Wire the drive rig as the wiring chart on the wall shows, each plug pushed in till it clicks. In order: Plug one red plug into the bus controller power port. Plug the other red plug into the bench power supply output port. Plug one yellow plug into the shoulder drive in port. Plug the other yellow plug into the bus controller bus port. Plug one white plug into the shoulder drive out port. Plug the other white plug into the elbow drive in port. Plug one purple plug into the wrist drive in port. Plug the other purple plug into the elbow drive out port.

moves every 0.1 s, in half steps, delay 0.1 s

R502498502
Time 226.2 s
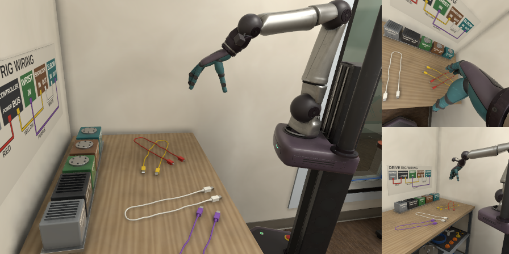C522 R517550470500600500401500517096t515488623i521606624m504606625r487607622l472604602e627483499

Rm500498500
Ri498500500m500481499r500489501l500498501
Ri496500500m500456485r500458494l502476507
Ri495500500m502445462r502437467l506446496
Rm502459456r503449447l507439468
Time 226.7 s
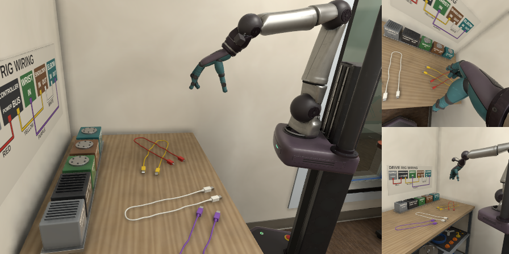C522 R517550470500600500401500517086t515488623i518605624m504572617r487577620l473589608e627483499

Ri498500500m502482469r502477457l505461455
Rl501489465
Rm500499494r500500496l500500486
Rm500500495r500500498l501500497
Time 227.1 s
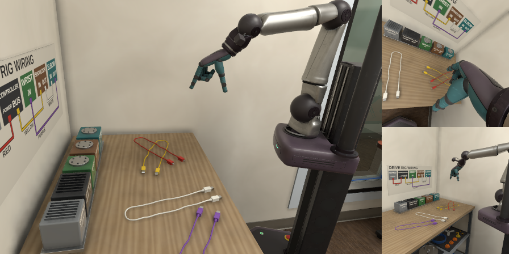C522 R517550470500600500401500517071t515488623i516605624m506543578r490539571l478538564e627483499

Rr500500498l501500498 B501504505
Rr500500498 B505513517
Rr500500498 B510526534
Rr500500498l500500498 B515538549
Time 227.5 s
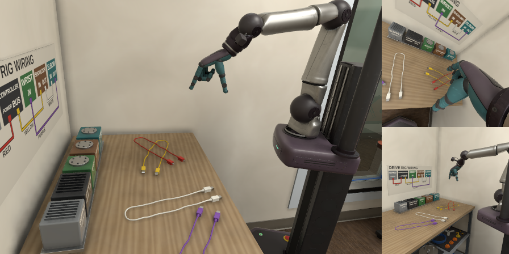C522 R517549464500600500401500514072t515488623i515605624m506543574r490539569l479538562e626483497

B517547560
Rl500501499 B518553567
Rr500501499 B518554569
B518552567
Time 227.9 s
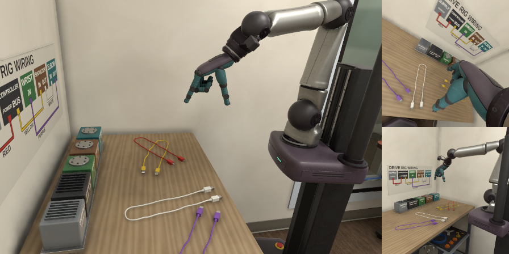C522 R514550422500600500400500495072t515488623i515605624m506543574r490539567l479539560e616483477

B516546560
B513537548
B509525533
B505512517
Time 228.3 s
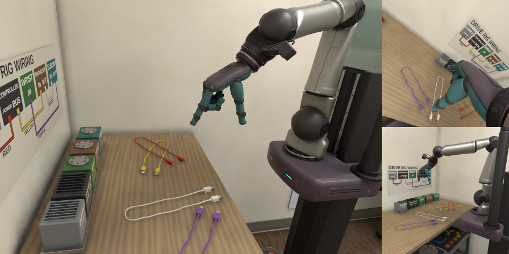C522 R518550385500600501402500479072t515488623i515605624m506543574r490540566l479539560e610483455

hold
hold
hold
hold
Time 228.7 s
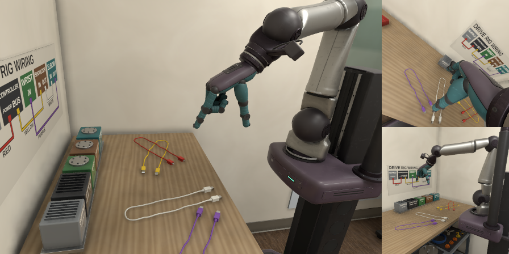C522 R519550383500600500403500477072t515488623i515605624m506543574r490540566l479539560e609483452

hold
R500500502
hold
hold
R493512524496496500500t500508502i500493502
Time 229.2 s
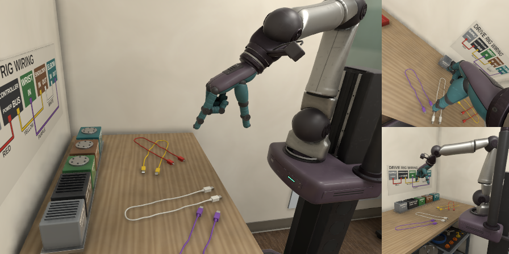C522 R519550383500600500403500477072t515488623i515605624m506543574r490540566l479539560e609483452

R487528551494492498500t500512501i500489501
R475550588488488497500t500511501i500488501
R466566614484484495500t500510498i500488495
R461576630482482495500t500509493i500488487
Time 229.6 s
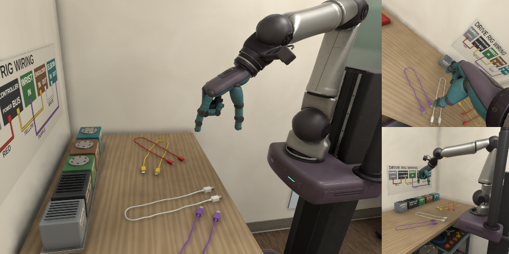C522 R517555391502600496404501472053t515500624i516593625m506543574r490540566l479539560e612484453

R457578635480480495500t500512486i501487483
R459576632482480495500t501511484i501490487
R459576630482480495500t501512488i501490494
R459578630484480495500t500506497i499501500
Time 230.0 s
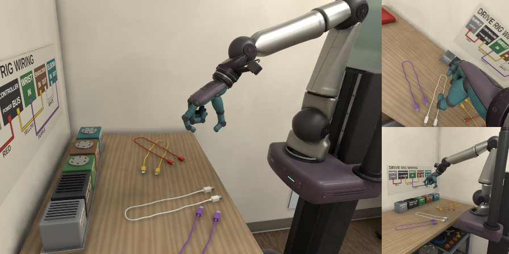C522 R511567409506599487407501463032t516513612i516577609m506543574r490540566l479539560e611484452

R455580635482480495500t500509497i501494498m500500499r500500498l500500498
R453580637482478495500t500504499i500496500m500500501r500500499l500500499
R453580639482478493500m500500501r500500501
R453582639482478493500i500499501r500500501l500500501
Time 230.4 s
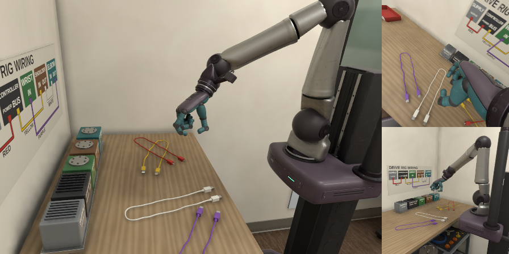C522 R504580431513597479412501453019t516523606i517571607m506543574r490540565l478539559e594484443

R456584641481478491500t500501500
R455584639481478491500t501504499i501494498m500500499r500500499l501500500
R457586639483478489500t500499500i500499500
R459586638483480489500t501500500i500501500m500501500r500501500
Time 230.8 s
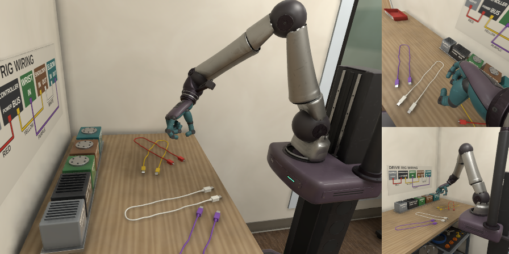C522 R496593453521593471418500442016t517524606i517569607m506543574r490540566l478539559e562494444

R459586638483480487500t500499501m500500501r500500501e367624601
R459588636483480487500e384638610
R459590632485480487500e404650615
R462594614487482489500e428648608
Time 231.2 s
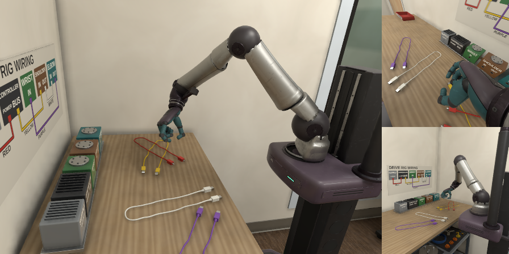C522 R489607476531589466426500433017t517524607i517569607m506543575r490540566l479539559e539513460

R467594590491486490500e447638593
R473586556494490494500e466612566
R479572527e476582539
R488550507
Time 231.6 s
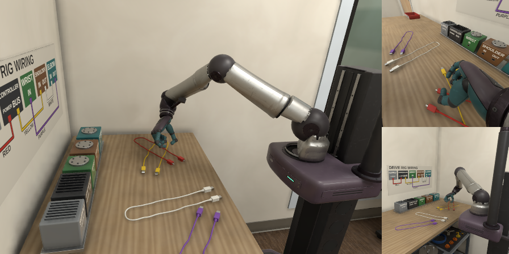C522 R483623492540584464433500426017t517524607i517570607m506543575r490540566l479539559e528536476

hold
hold
hold
hold
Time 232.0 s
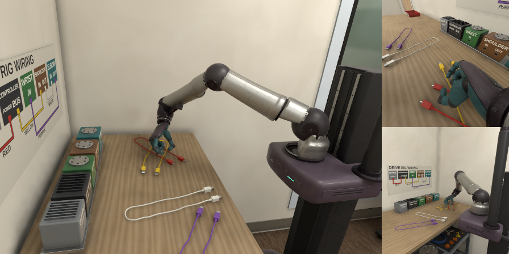C522 R482629493541584463433500426017t517524607i517570607m506543575r490540566l479539559e527542478

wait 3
R504496498
hold
hold
R502498500
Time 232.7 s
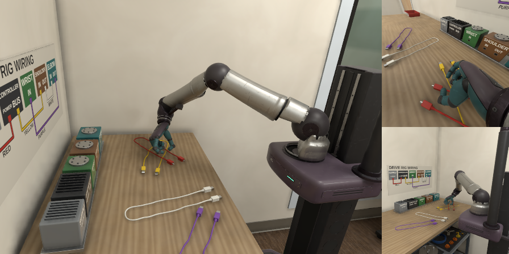C522 R482629493541584463433500426017t517524607i517570607m506543575r490540566l479539559e527541478

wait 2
R508518492
R511538485
R515550479
R513546481
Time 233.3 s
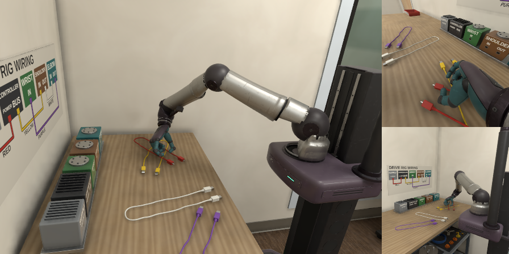C522 R483632492541584463433500426017t517524607i517570607m506543575r490540566l479539559e526542478

R513536485
R511526489
R508516494
hold
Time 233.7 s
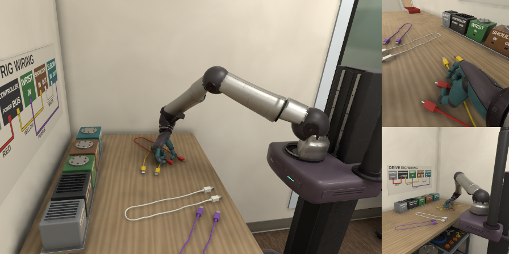C522 R485639489541584463433500426017t517524607i517570607m506543575r490540566l479539559e525544478

hold
hold
hold
Rt500505500i500495501
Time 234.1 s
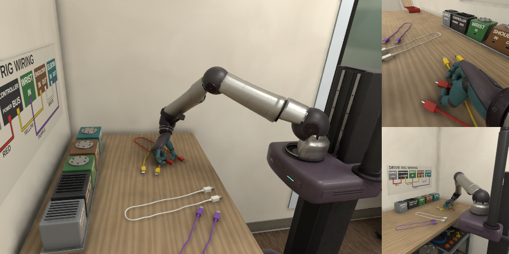C522 R485639489541584463433500426017t517524607i517570607m506543575r490540566l479539559e525545478

hold
Ri501495500
Ri501494500
Rt501501500i501494500
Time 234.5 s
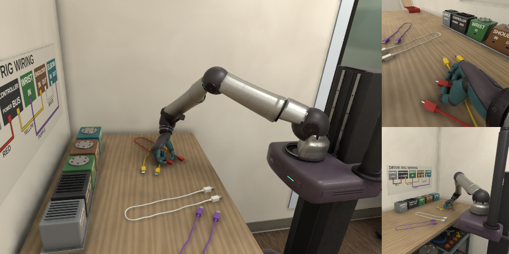C522 R485639489541584463433500426010t517529607i518565608m506543575r490540566l479539559e525545478

Rt500497500i500495500
Ri501494500
Ri501494500
Ri501494500
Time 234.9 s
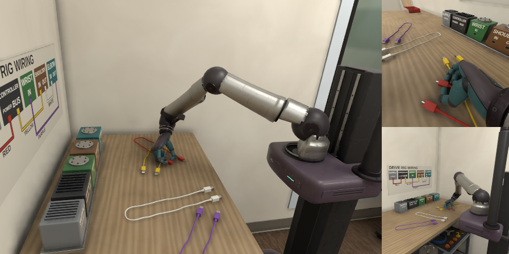C522 R485639489541584463433500426009t517527607i519558609m506543575r490540566l479539559e525545478

Ri500494499
Rt501506498i501495497m500500499r500500499
Rt501516494i502488491m500500497r500500497l500500498
Rt502523488i504482484
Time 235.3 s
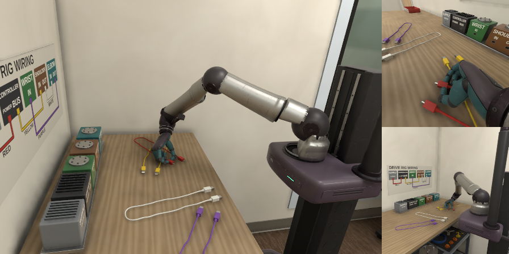C522 R485639489541584463433500426006t518528607i519555609m506543574r490540566l479539559e525545478

Rt502523487i504478481m500500497r500500497l500500497
Rt503524486i505474479m500500497r500500497
Rt503523485m500500497r500500497l501501498
Rm500500497r500500497l501501498
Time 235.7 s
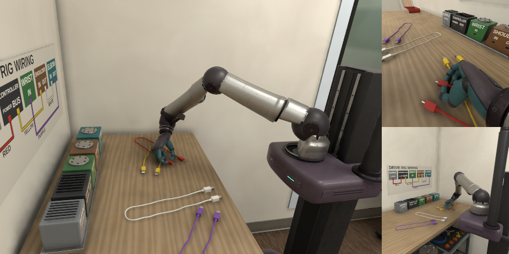C522 R485639489541584463433500426004t518531608i519557610m506543570r490540562l479539556e525545478

Rm500500497r500500497l500501498
hold
Rm500500497r500501497l500500498
Rl502497501
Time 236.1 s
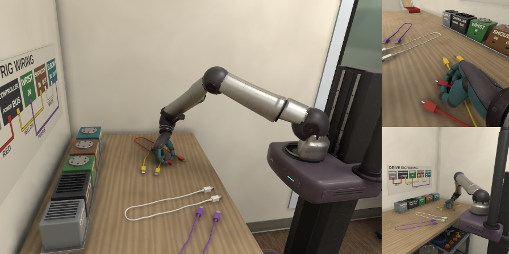C522 R485639489541584463433500426004t519531608i518557610m506543566r490540559l479541553e525545478

Rt501523484
hold
hold
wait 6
R502488500
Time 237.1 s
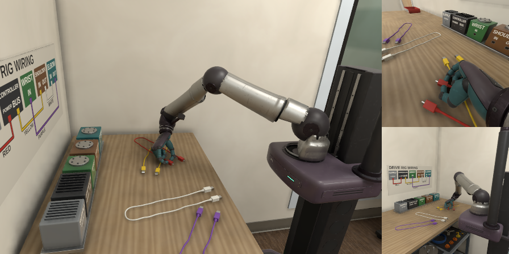C522 R485639489541584463433500426004t518532608i518557610m506543565r491541558l480538554e525545478

R502472500
R502450498
R502432494500504502500e511454479
R493428476500518500500
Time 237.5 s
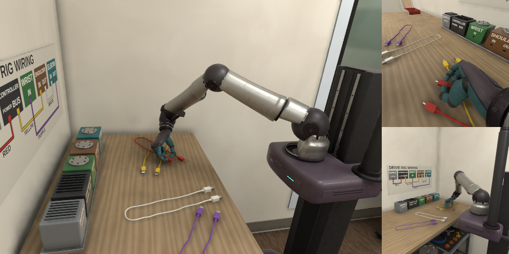C522 R485633489540584463433500426004t518532608i518557610m506543565r491541558l480538554e527540476

R484434455500536500500
R472452431500556500500
R467470416500568500500
R465484406500574500500
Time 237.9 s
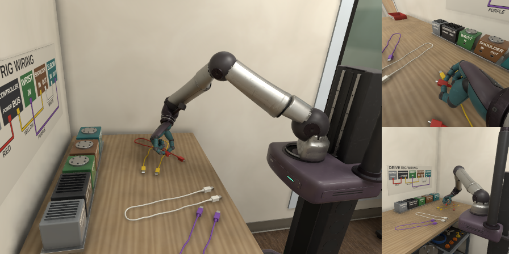C522 R481625481532584456419500442004t518532608i518557610m506543565r491541558l480538554e529531471

R463492404500578500500e532426420
R463496404500578500500e533432416
R465498404500580500500e537438416
R465498404500580500500e539444416
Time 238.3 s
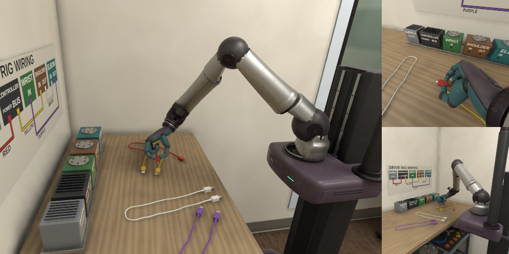C522 R472623463507584446401500487003t518532608i518557610m506543565r491541558l480538554e536516455

R465500404502580500500
R465500402502578500500
R467500402502578500500
R467500402500578500500
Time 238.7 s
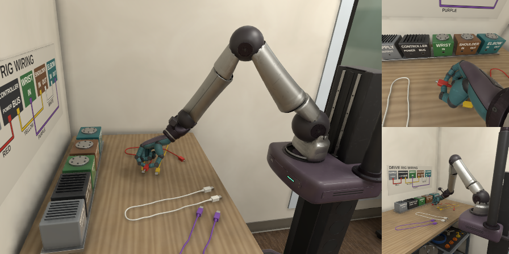C522 R465623447482584448405500532003t518532608i518557610m506543565r491541558l480538554e542509441

R467502402500578500500
R471502409500572500500e544538307
R473500417500564500500e553562293
R472498421502560500500e561580300
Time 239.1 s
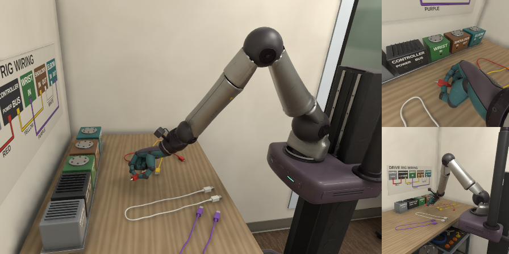C522 R460624435466584458423501564003t518532608i518557610m506543565r491541558l480538554e546510421

R463494414502564502500
R453496406502568504500
R445502405504568506500
R441512413504560506500
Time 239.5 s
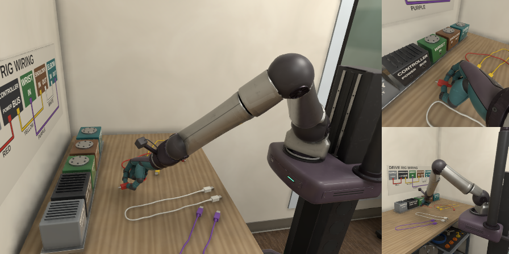C522 R454624422453584473452501588003t518532608i518557610m506543565r491541558l480538554e555523392

R438524433506542504500e469572478
R440532457506524504500e450558507
R447530479e447542521
R459524490504504502500e459530520
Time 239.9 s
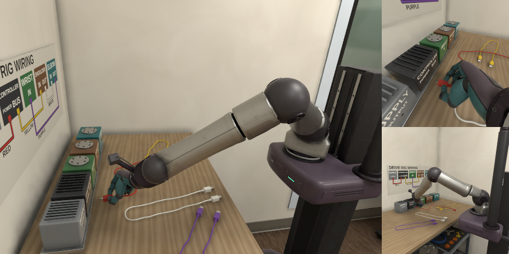C522 R442629411447584488474497596003t518532608i518557611m506543565r491541558l480538554e551537387

R476512495e471518516
hold
hold
hold
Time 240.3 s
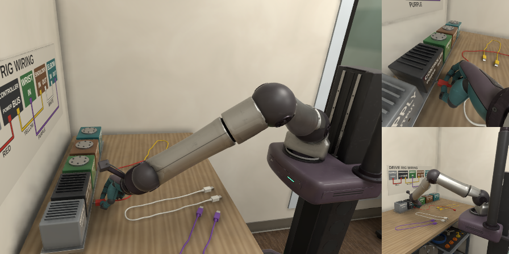C522 R439631410447584490474495597003t518532608i518557611m506543565r491541558l480538554e548538388

hold
hold
hold
R500498504
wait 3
R498496502498506502500
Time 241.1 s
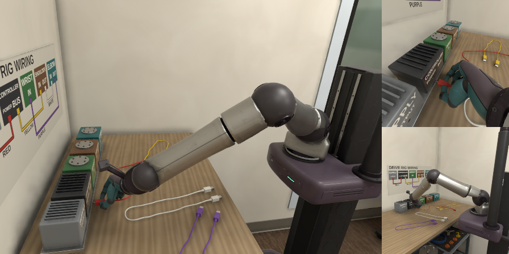C522 R439631410447584490474496597003t518532608i518557611m506543565r491541558l480538554e547538389

R494494500496510502500e489500511
R492494500
R492496500
R492498500e485498517
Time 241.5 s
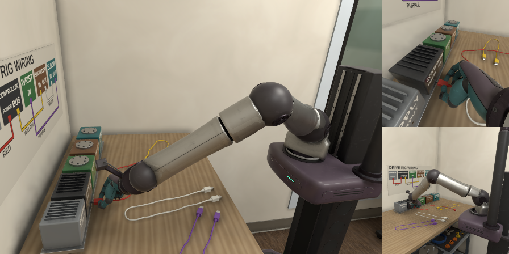C522 R438630410445583491478497598003t518532608i518557611m506543565r491541558l480538554e546538390

R492498498498504500500e483498519
R490498499496506500500e479498523
R490498497494510498500e479500523
R490498497494510498500e479500525
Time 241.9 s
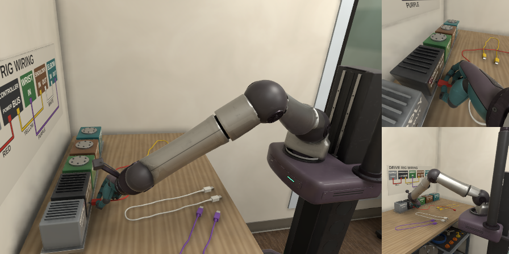C522 R436631410445583491481498598003t517532608i518557611m506543565r491541558l480538554e544538392

R488498497492510498500e477502525
R490498497e481502521
R490498497496506500500e483502519
R492498494496504500500e487500517
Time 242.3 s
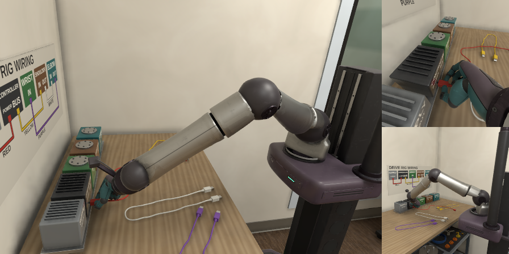C522 R435630410446584491486501599003t516532608i518558611m506543565r491541558l480538554e541538396

R490498495496504500500e485502517
Re487500517
R492498494
R490498495e489502515
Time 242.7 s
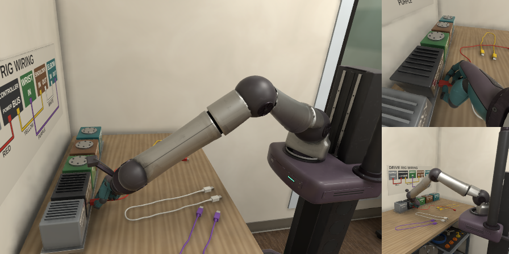C522 R435630410446584492489503599003t515533607i518558611m506543565r491541558l480538554e539537399

Re489502515
R488498495
R490498495e489502515
R490498495e489504513
